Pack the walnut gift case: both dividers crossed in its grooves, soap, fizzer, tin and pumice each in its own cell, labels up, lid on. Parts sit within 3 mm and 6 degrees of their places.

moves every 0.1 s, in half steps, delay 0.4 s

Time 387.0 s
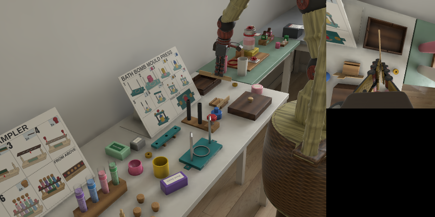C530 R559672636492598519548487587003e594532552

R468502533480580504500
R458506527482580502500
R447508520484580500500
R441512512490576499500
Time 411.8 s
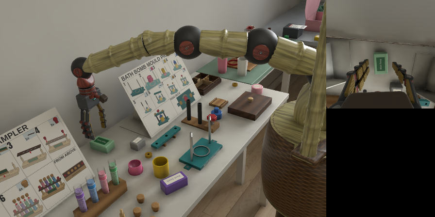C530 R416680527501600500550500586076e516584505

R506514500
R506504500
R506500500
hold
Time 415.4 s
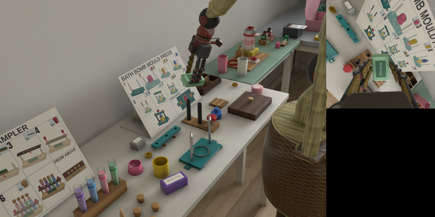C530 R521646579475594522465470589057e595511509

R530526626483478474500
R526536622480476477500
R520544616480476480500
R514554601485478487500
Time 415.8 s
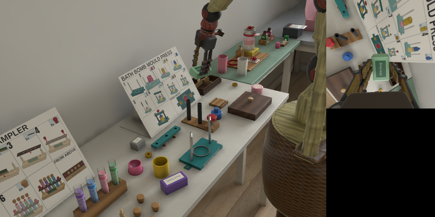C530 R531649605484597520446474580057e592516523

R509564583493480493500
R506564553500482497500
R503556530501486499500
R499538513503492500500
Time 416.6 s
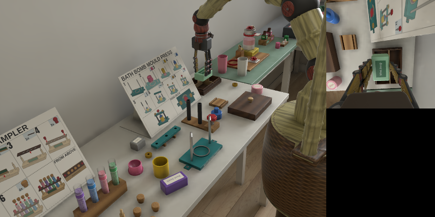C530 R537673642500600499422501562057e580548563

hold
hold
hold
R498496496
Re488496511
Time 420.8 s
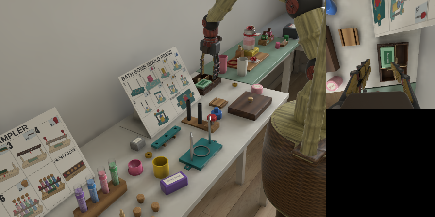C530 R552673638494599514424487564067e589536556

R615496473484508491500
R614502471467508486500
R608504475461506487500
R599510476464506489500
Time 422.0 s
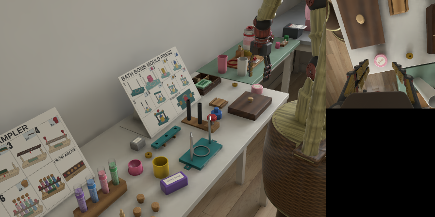C530 R607677625500600500432499573077e615530555

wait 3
R500508497
R499520499
R497532497
R497534500501498501500
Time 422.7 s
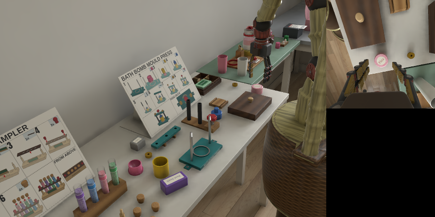C530 R608678626501600500432500574077e615530555

R500530497
R501522496501500501469
R500512497
R500506497
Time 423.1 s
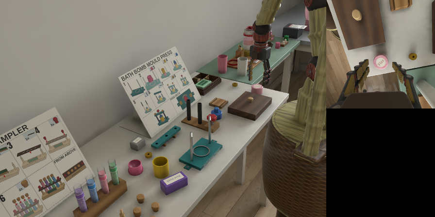C530 R607684626500600500432500573077e614534559

Re494504516
hold
hold
hold
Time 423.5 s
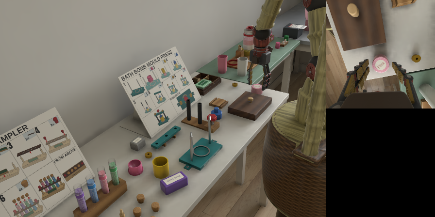C530 R607688626500600501432499573072e614537560

hold
R499480499
R493458502
R470434516507502501500
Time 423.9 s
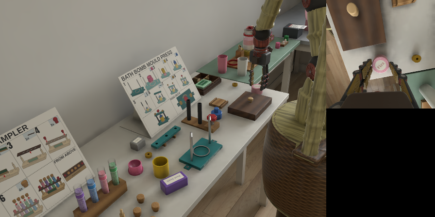C530 R607688626500600501432500573057e614536561

R444426533513504503500
R419434551526504507500
R406452561537504509500
R398466564536504511500
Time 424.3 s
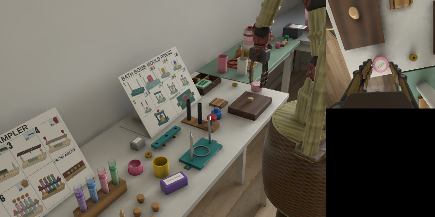C530 R605681627499600503432498574057e613532557

R395474564525504511500
R396480566500504506500
R399486563477504499500
R407494559467504495500
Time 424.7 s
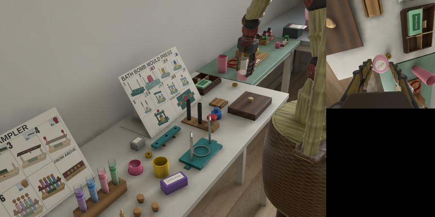C530 R585671640495597525435478573057e606528552

R419502549468504493500
R434508538477504493500
R449514527487504497500
R465518515496502499500
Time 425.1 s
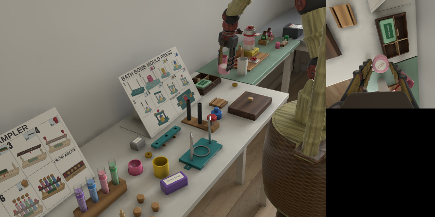C530 R564668654496599513438487577057e595539563

R485516505
R497508500
R500502500
hold
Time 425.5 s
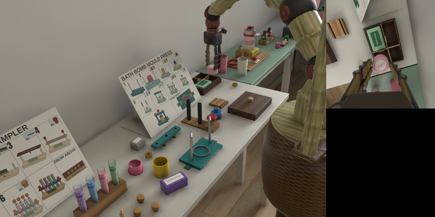C530 R553672661500600500440500580057e588552572

hold
hold
hold
hold
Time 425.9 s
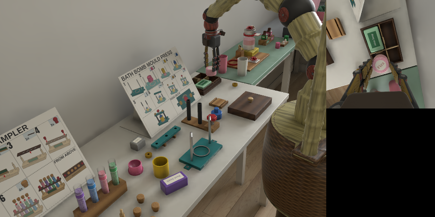C530 R552674662500600501440499580057e586556574

R501494496
hold
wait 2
R500510497500502500500
R501524496499502501500
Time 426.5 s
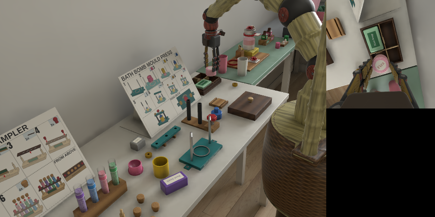C530 R552674662500600501440499580057e586556574

R501538496
R501540496
R501536496
R500526497
R500514497
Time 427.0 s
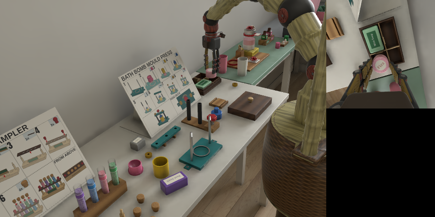C530 R552678662499600500440500580057e586558575

R501506496501500501510
R501500496501500501508
hold
hold
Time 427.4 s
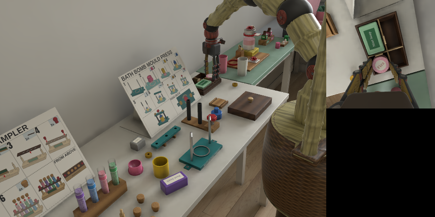C530 R552686662499600500440500580057e586563576

hold
hold
R500496497
hold
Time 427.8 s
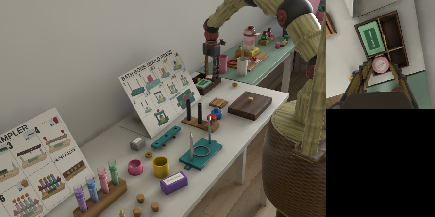C530 R552687661499600500440499580061e586563577

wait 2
R500478497
R497454495500502500540
R486418485501510501540
R473398468501520501540
R450396445509526505540
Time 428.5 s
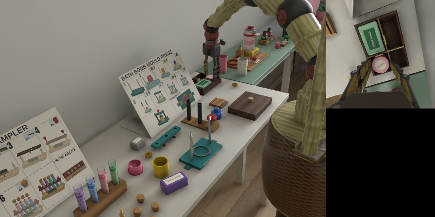C530 R552687661499600500440499580065e586562576

R433414425518528510540
R430432411525526517540
R434444406528526522500
R439456397524526524500
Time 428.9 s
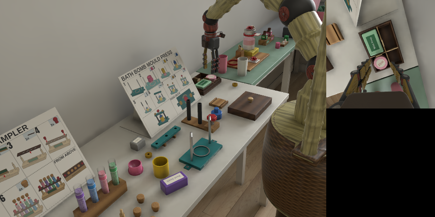C530 R547670658498600502449497586065e585548567

R441464389516524525500
R445472381504524520500
R449476377494524516500
R454480374488524513500
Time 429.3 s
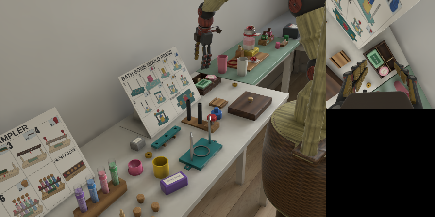C530 R533656639487596523469474591095e586528545

R458484372485522511500
R460488371484522512500
R463490370484522512500
R464492369484522509500
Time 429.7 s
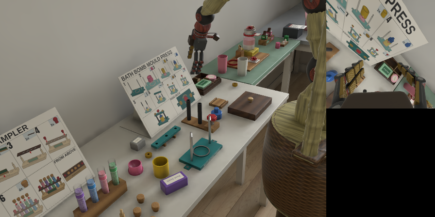C530 R520651613478593530491468594107e586518527

R464494369484522509500
R464496369484522509500
R465498370481522510500
R465498370481520510500
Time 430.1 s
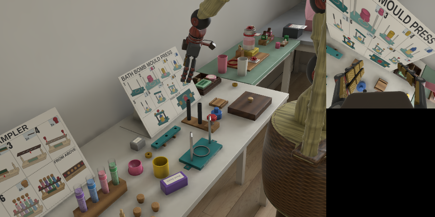C530 R512649589475593526508476597107e587514517

R464498369482520508500
R465498367481522507500
R465502367481522507500
R468506367481522507500
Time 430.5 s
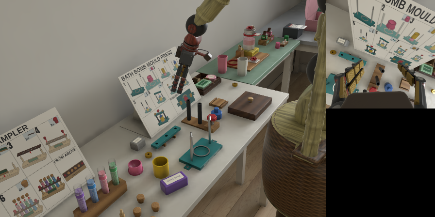C530 R503649557472594519529489595107e588511503

R471508367479522505500
R477512367478522504500
R479516367479522500500
R485522366478524489500
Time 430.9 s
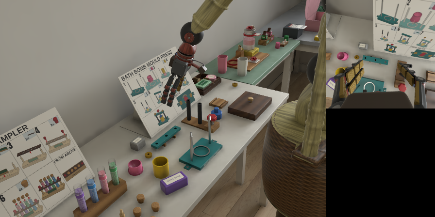C530 R495649529469594514545502589107e587510495

R492528367479526476500
R501538370484526467500
R508546373489526464500
R516556389493526472500
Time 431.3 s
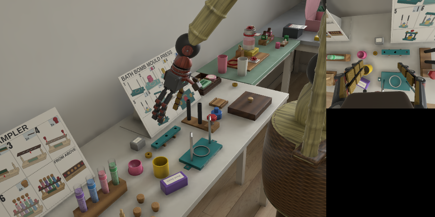C530 R490652504469595507558513580107e584511489

R519566407495526482500
R519566437497520489500
R512560462497514495500
R507546483497510500500
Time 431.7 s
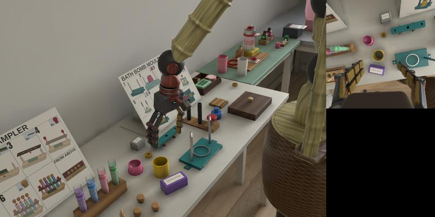C530 R490662473493600501577504564107e567519477

R504532493499506501500
R503512497
R503502500
hold
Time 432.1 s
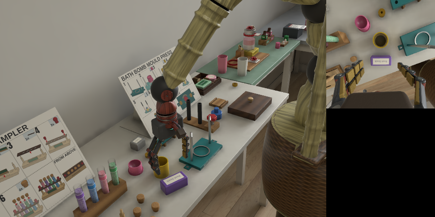C530 R493676461501600501585499552107e558526472

hold
hold
hold
hold
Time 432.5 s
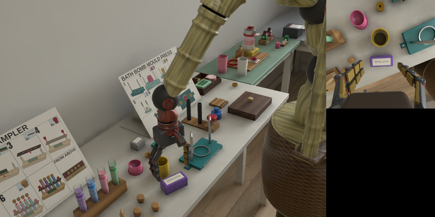C530 R493679460500600500586500550107e557527472

R504496501
hold
hold
hold
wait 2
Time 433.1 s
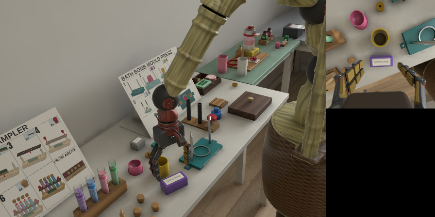C530 R493679461500600500586500551107e557527472

hold
R503508500
R504522501
R507532501
R506532500500502500500
R506528500
R504522498499500501473
R503512500
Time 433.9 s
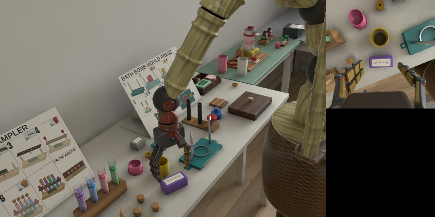C530 R493683461500600500586500551107e555530471

R504506501
R503500500500500500500
R503498500
hold
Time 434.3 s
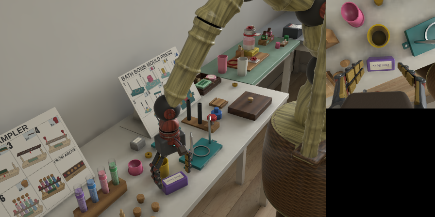C530 R493689461500600500587500550107e552533471

hold
hold
R503478500
R507456501
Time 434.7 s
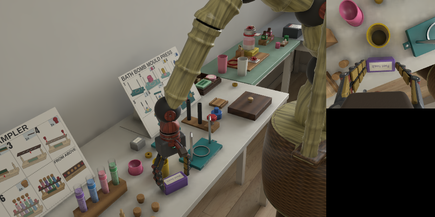C530 R494690461500600500587500550092e552533471

R524422506500498500500
R548400516500496500500
R570392527499496504500
R584402538499496507500
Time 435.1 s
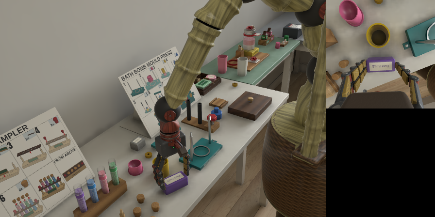C530 R494688461500600500587500550092e554531471

R587412553501496511500
R583420569501496517500
R572428585503494524500
R561436600506494527500
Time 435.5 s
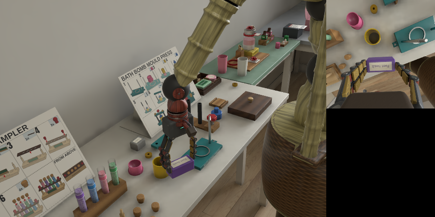C530 R505668465497600499585503552092e576515476

R546444613511496523500
R536452623515496516500
R529460627516496506500
R526466630517496499500
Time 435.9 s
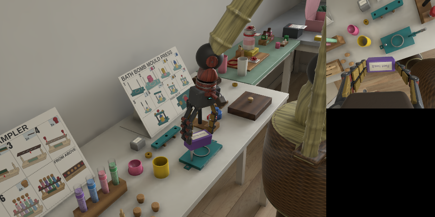C530 R519653478484599499582514555092e600506482

R523472633517496496500
R525478635517498496500
R526482636517498493500
R525484637517496493500
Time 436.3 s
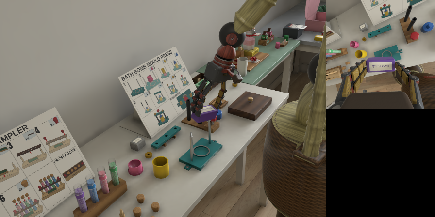C530 R528643503471595504578521559092e620503484

R525486637515496495500
R526490636514498494500
R526490636514498494500
R526492636514496494500
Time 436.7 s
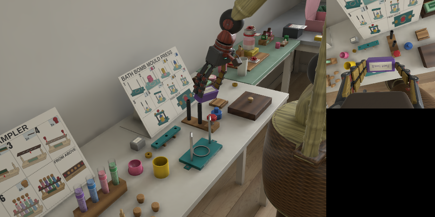C530 R532639531473595513576513564092e619503485

R526494636512496492500
R526496636512496492500
R524500636511496494500
R525504635511496494500
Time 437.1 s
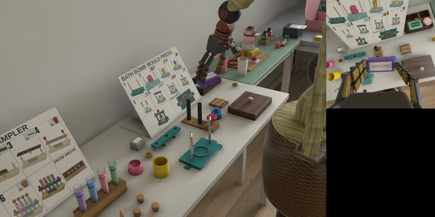C530 R538637563476595520574504567092e611504496

R525510635510496495500
R521514633507496493500
R513522632495496488500
R506530629485494484500
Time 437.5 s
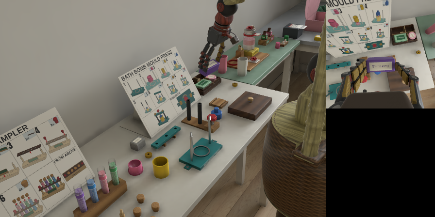C530 R543638591480595525571496570092e604507510

R494538615481494483500
R482542599479496484500
R467544586481496486500
R453552576484494491500
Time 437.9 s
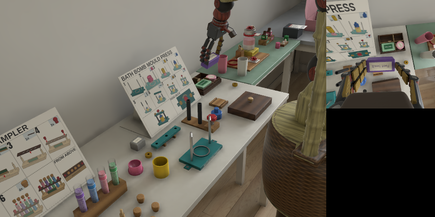C530 R546641616485596524569492572092e598513526

R442560569490496494500
R438568557494496498500
R443570543499496499500
R459564528
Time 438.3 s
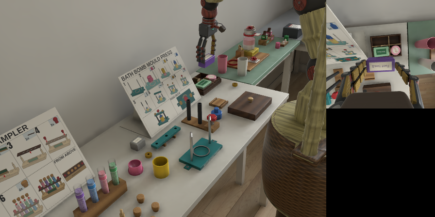C530 R541652641498600505565498576092e584537557

R477552514503498503500
R490534505
R499520499
R500506497
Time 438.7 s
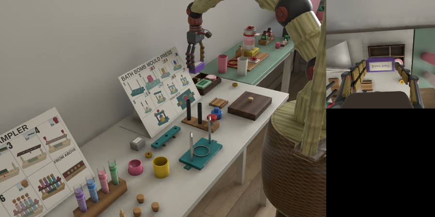C530 R530666652501600499563501578092e576554567

hold
hold
hold
hold
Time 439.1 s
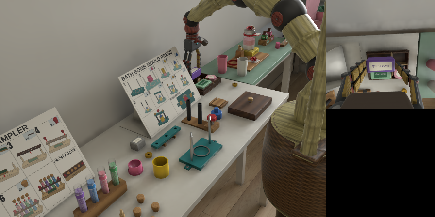C530 R526675655500600500562500579092e574562570

hold
R500494494
hold
hold
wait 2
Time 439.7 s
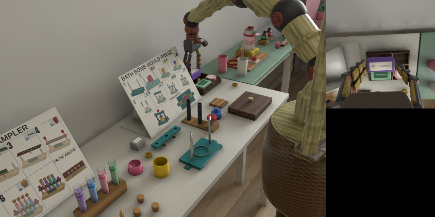C530 R526675654500600500562500579092e574561570

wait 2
R500510497
R500524497
R501538496
R500540497
R500536497
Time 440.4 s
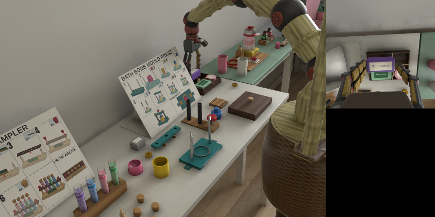C530 R526676654499600500562500579092e573562571

R500524497
R503514497
R503508497501498501510
R501502499500500500508
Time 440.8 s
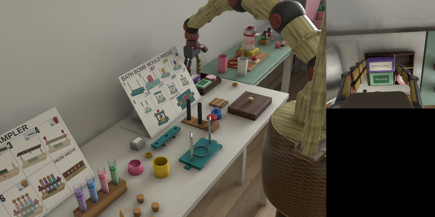C530 R526685654500600500562500579092e572567572

R500498497500500500500
hold
hold
hold
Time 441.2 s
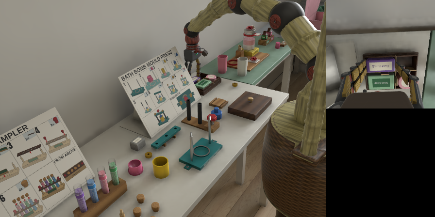C530 R526688654499600500562500579092e572569573

hold
hold
hold
hold
R503478497
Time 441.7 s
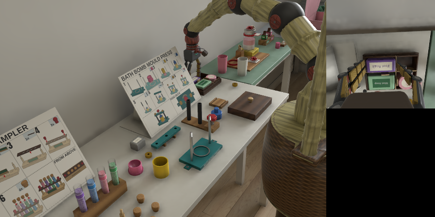C530 R526688654499600500561500579100e572569573

R505456494
R527434476500508500500
R551426452500514500460
R572426431501518501500
R580438416504518501500
R577450405507520504500
R564456401510522506500
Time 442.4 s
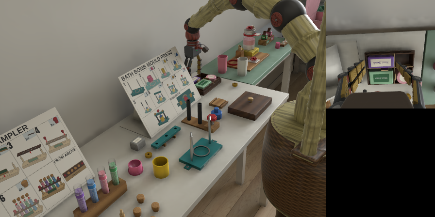C530 R529679651499600500564500577100e576556568

R539458396515524510500
R516460391521526516500
R489464386521530521500
R466468382518532524500
